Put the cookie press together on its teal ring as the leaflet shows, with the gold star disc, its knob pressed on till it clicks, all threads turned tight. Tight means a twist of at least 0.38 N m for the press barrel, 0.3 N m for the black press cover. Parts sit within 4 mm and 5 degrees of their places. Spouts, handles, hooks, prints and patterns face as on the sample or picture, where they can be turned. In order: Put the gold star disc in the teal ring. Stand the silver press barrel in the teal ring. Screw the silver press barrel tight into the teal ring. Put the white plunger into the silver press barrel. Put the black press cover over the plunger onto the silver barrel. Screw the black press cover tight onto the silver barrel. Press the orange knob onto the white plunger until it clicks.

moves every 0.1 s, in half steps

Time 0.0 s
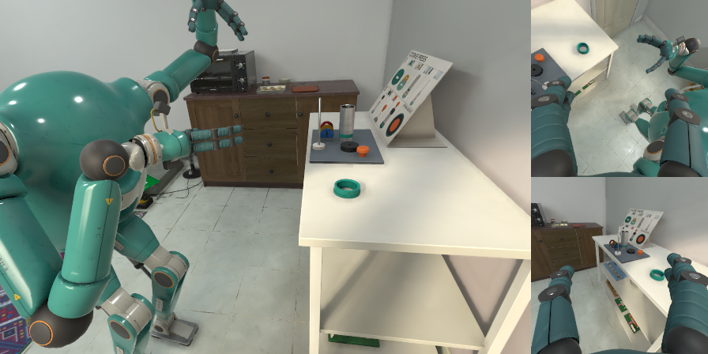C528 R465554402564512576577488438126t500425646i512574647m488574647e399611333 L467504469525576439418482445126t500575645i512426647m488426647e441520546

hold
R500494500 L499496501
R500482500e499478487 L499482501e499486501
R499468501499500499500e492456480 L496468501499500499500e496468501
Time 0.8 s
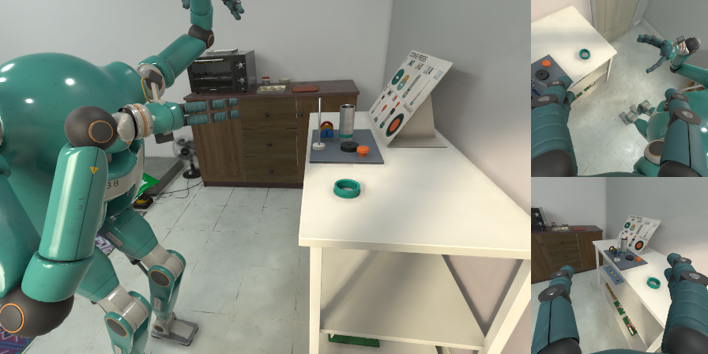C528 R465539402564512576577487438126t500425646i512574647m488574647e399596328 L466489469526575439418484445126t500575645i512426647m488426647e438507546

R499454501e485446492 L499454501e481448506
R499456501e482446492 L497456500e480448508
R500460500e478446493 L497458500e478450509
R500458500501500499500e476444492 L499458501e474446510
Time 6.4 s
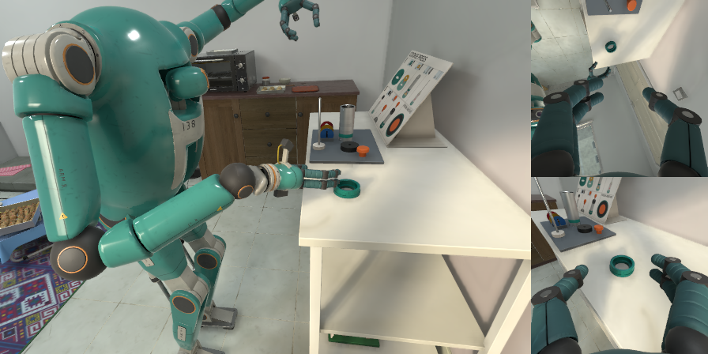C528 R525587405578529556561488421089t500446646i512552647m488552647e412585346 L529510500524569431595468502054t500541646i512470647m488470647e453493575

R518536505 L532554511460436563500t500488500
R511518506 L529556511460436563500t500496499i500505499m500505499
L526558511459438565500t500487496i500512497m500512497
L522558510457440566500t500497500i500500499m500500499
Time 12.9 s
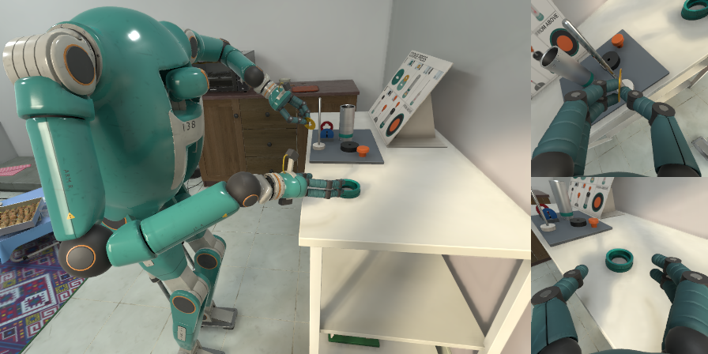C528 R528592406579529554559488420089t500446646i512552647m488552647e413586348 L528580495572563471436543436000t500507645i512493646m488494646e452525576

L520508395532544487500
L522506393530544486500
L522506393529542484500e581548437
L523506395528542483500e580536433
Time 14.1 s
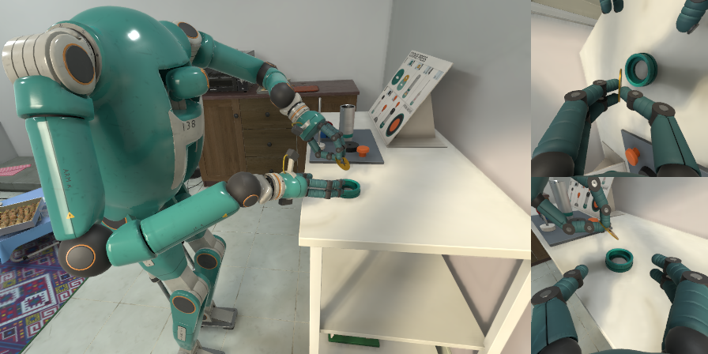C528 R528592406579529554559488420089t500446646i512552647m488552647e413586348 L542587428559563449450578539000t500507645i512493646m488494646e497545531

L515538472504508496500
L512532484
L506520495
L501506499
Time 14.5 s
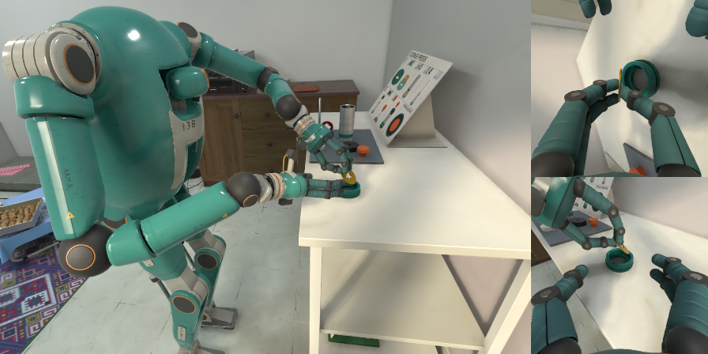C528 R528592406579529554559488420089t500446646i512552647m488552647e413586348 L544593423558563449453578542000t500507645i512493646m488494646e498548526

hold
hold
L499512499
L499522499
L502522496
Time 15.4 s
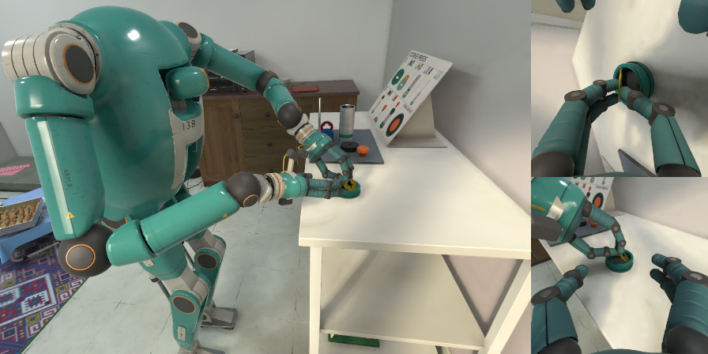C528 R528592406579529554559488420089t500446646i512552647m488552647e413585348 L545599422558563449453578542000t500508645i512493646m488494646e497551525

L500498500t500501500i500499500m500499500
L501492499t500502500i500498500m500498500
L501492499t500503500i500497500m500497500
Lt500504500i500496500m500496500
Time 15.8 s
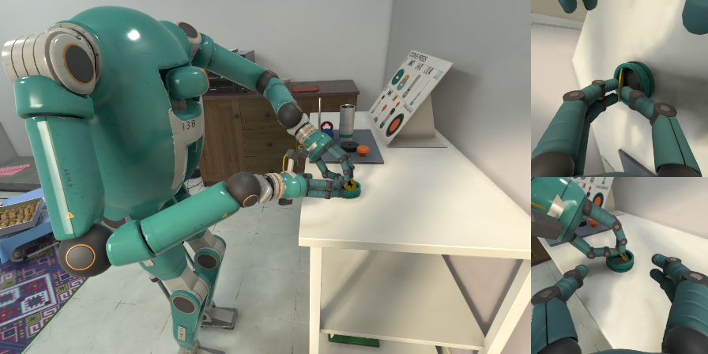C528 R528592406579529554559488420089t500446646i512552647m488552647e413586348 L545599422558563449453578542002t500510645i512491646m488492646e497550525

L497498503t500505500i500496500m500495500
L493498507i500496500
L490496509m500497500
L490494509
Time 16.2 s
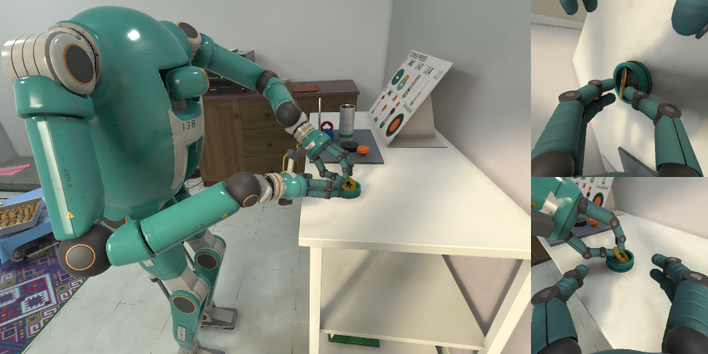C528 R528592406579529554559488420089t500446646i512552647m488552647e413586348 L544598423558563449453578542011t500515645i512487646m488487646e497550526

L490494509
L488496511
L488494511
L487490512
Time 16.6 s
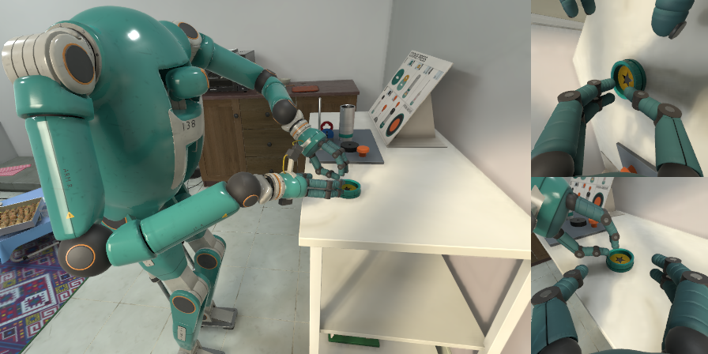C528 R528592406579529554559488420089t500446646i512552647m488552647e413586348 L541597425558563449453578542012t500515645i512486646m488486646e496550529

L487488512
L493492507
hold
L500500500500502500500
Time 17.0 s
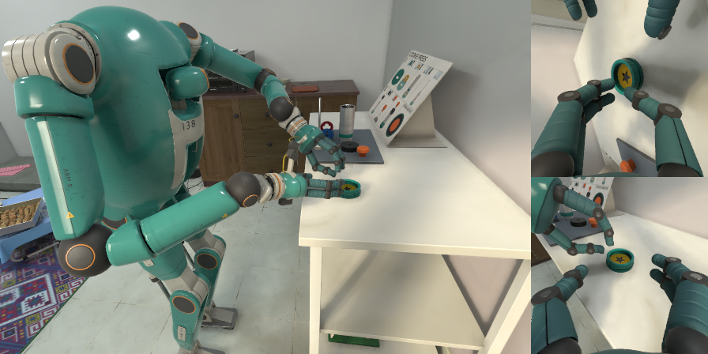C528 R528592406579529554559488420089t500446646i512552647m488552647e413586348 L540595427558563449453578542012t500515645i512486646m488486646e495549531

hold
hold
L500482500503496503500t500501500m500499500
L501462504507490507500t500505500i500495500m500495500
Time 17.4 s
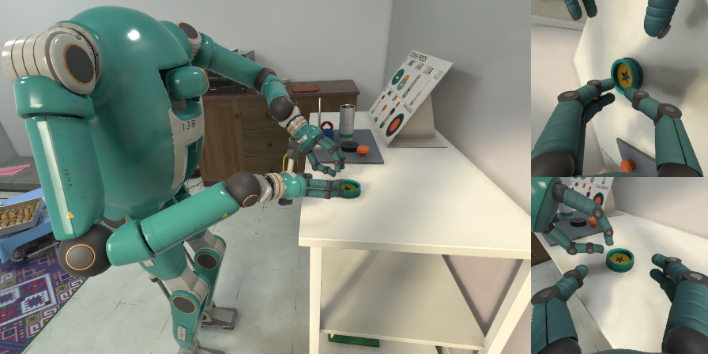C528 R528592406579529554559488420089t500446646i512552647m488552647e413586348 L540594427558564449452577542012t500515645i512486646m488486646e496548530

L509446522509484513500e529452496
L516442542513480518500
L523442561513480520500t500506500i500493500m500493500
L525444572512478522500i500495500m500495500
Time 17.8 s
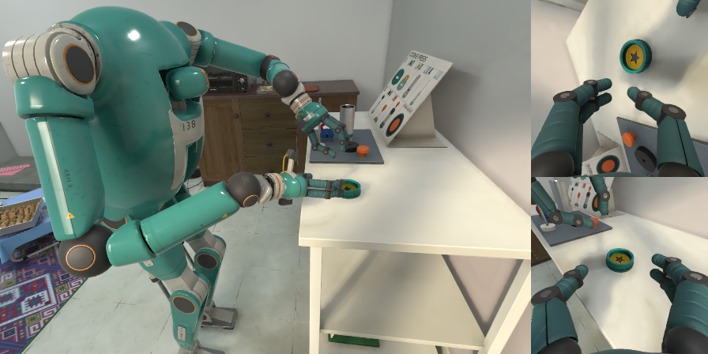C528 R528592406579529554559488420089t500446646i512552647m488552647e413586348 L543582436556575463438567541022t500520645i512481646m488481646e501537532

L527446581513476523500t500512500i500488500m500488500
R501502501 L532450582513476523500t500518500i500482500m500482500
R512512508 L533456584512476525500t500518500i500481500m500481500
R525524515 L533464586512476525500t500513500e495448527
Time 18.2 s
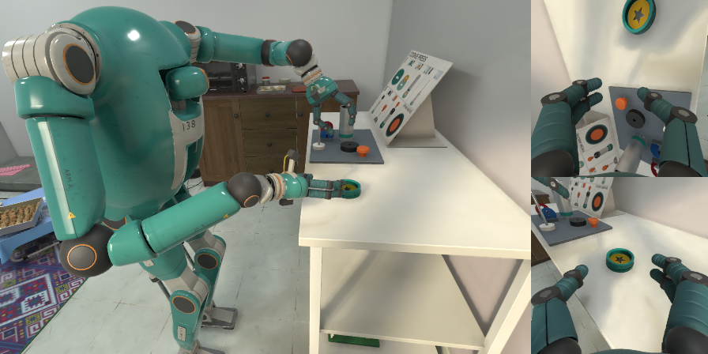C528 R529593407579529554559488420089t500446646i512552647m488552647e414586349 L549571455546586480420551533055t500537645i512465646m488465647e501524538

R532532520 L534470591509476524500i500493500e492454527
R533536524 L535476592507478526500e490464525
R536534524 L534484594507478526500
R539528524 L535484592506476524500
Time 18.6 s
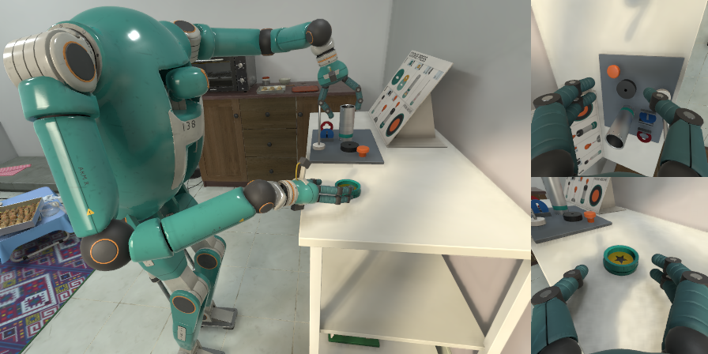C528 R536600412579529554559488420089t500446646i512552647m488552647e421586352 L556566476531595493407532520068t500543645i512458646m488458646e499516543

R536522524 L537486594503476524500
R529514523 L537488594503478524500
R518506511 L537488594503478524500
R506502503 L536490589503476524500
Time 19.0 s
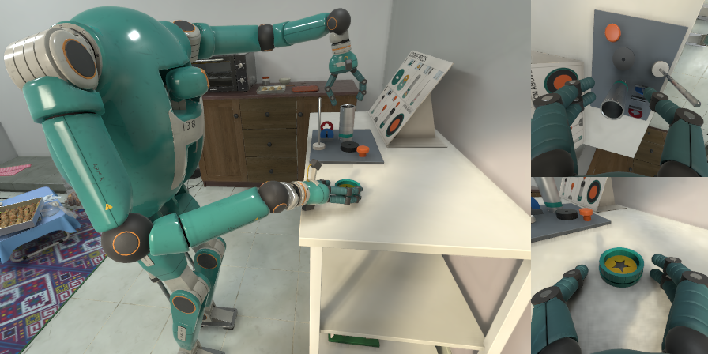C528 R542604416579529554559488420089t500446646i512552647m488552647e427586356 L564563497513599499401513503068t500543645i512458646m488458646e499513544

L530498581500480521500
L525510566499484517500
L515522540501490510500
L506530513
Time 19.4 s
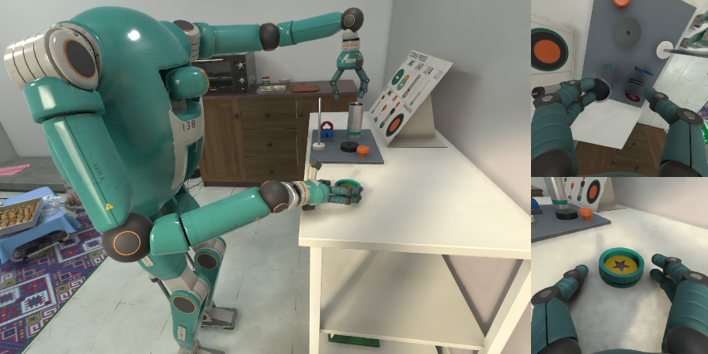C528 R542604416579529554559488420089t500446646i512552647m488552647e427586356 L569564511500600499400500491068t500543645i512458646m488458646e501513541

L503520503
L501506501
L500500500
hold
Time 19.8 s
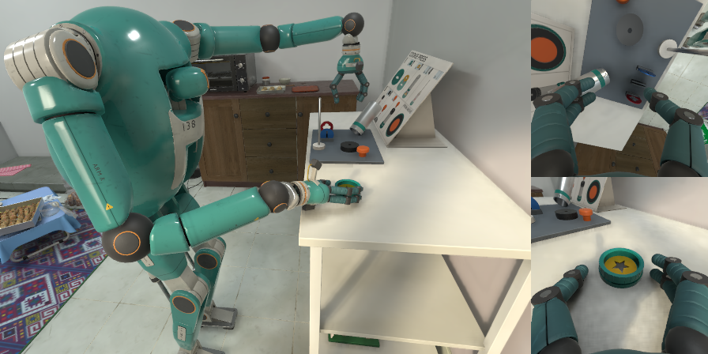C528 R542604416579529554559488420089t500446646i512552647m488552647e427586356 L569567511500600500400500491068t500543645i512458646m488458646e501514541

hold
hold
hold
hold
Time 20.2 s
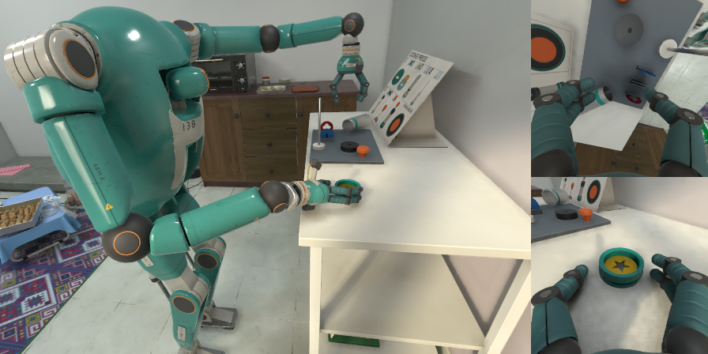C528 R542604416579529554559488420089t500446646i512552647m488552647e427586356 L569567511500600500400500491068t500543645i512458646m488458646e501514541

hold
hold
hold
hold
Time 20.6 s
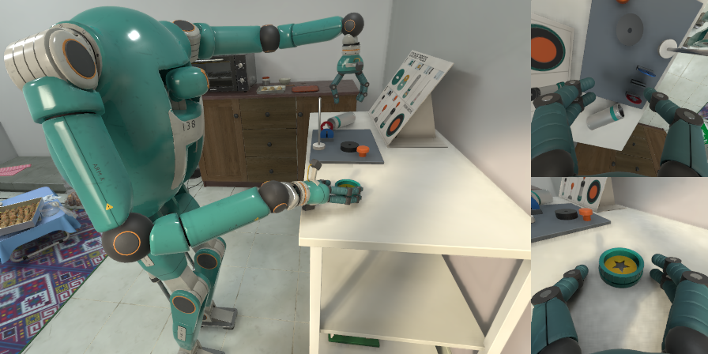C528 R542604416579529554559488420089t500446646i512552647m488552647e427586356 L569567511500600500400500491068t500543645i512458646m488458646e501514541

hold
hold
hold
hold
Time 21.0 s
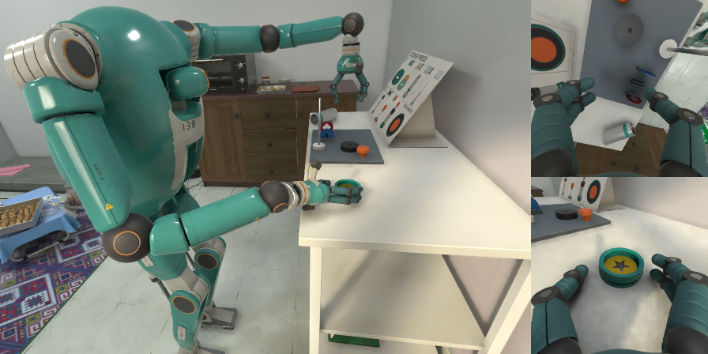C528 R542604416579529554559488420089t500446646i512552647m488552647e427586356 L569567511500600500400500491068t500543645i512458646m488458646e501514541

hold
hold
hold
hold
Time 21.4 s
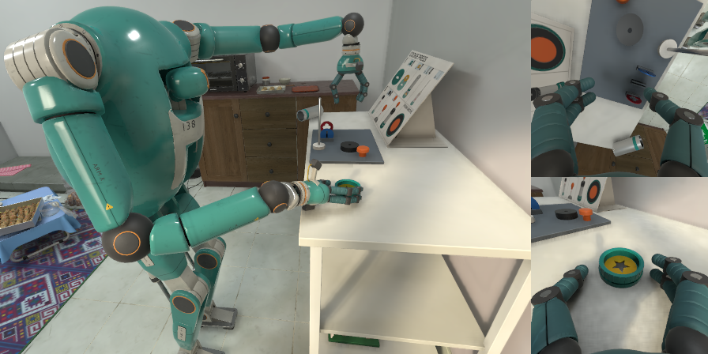C528 R542604416579529554559488420089t500446646i512552647m488552647e427586356 L569567511500600500400500491068t500543645i512458646m488458646e501514541

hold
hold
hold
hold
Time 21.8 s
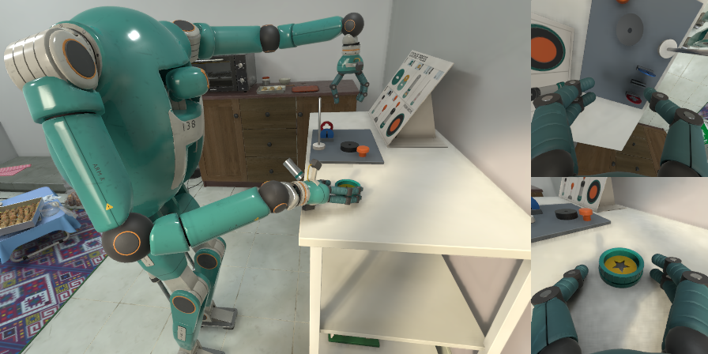C528 R542604416579529554559488420089t500446646i512552647m488552647e427586356 L569567511500600500400500491068t500543645i512458646m488458646e501514541

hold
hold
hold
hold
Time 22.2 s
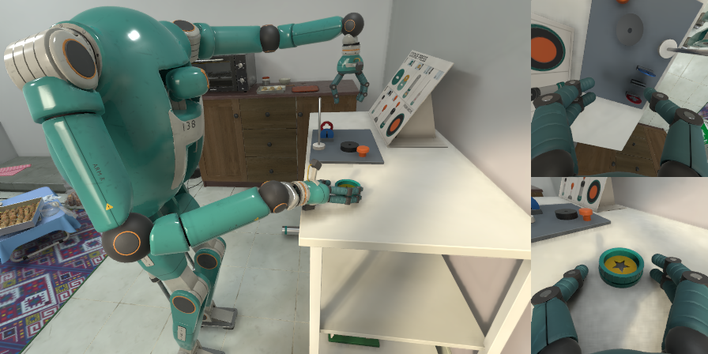C528 R542604416579529554559488420089t500446646i512552647m488552647e427586356 L569567511500600500400500491068t500543645i512458646m488458646e501514541

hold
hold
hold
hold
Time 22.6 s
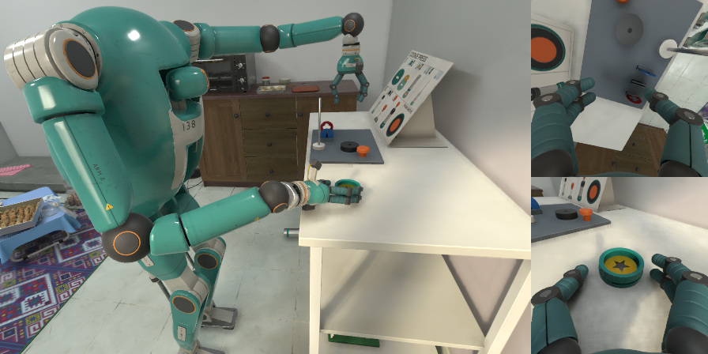C528 R542604416579529554559488420089t500446646i512552647m488552647e427586356 L569567511500600500400500491068t500543645i512458646m488458646e501514541

hold
L499500520500488497500
L501500543500476494500e482490527
R500500500 L501502567499464490500
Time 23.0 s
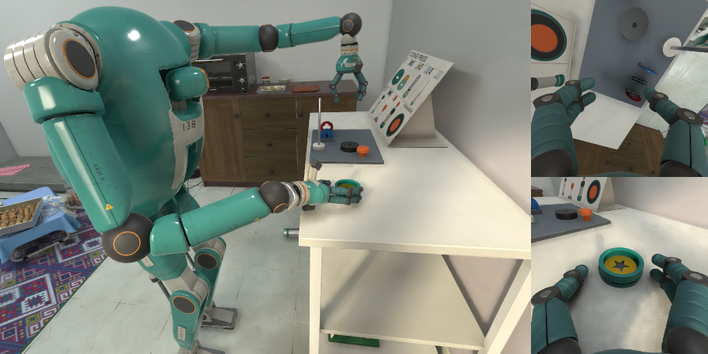C528 R542604416579529554559488420089t500446646i512552647m488552647e427586356 L569567516502600500402502482068t500543645i512458646m488458646e499513544

L502502585499454487500
L501502599499448484500
L501502605498444483500
L501502608497442481500
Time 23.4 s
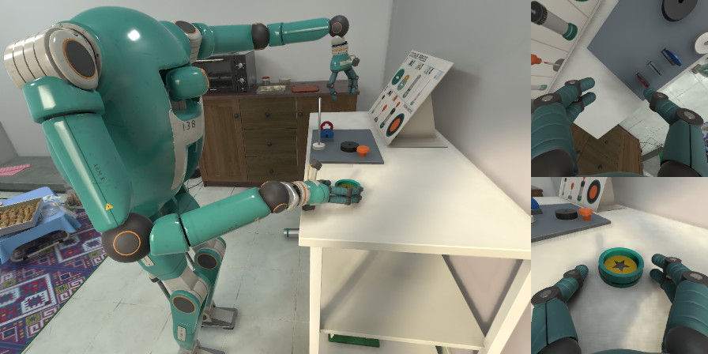C528 R542604416579529554559488420089t500446646i512552647m488552647e427586356 L570568536513599503416513447068t500543645i512458646m488458646e490512555

L501502608495442480500
L499504606495442480500
L499508606495442480500
L498512605495444480500e460486528
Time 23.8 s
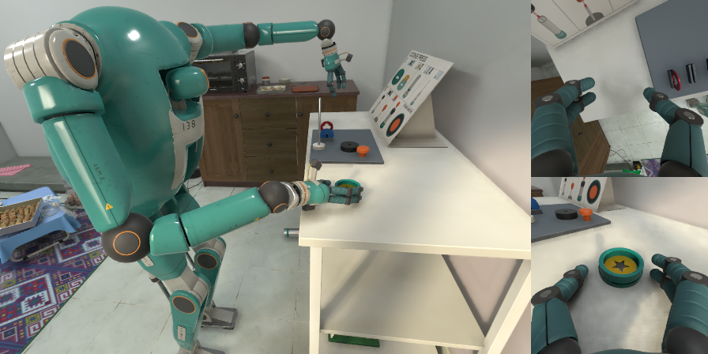C528 R542604416579529554559488420089t500446646i512552647m488552647e427586356 L570569560526596509451521416068t500543645i512458646m488458646e480510564

L495514605494444478500
L491518606493444477500
L490520604493446477500
L488524603491446476500
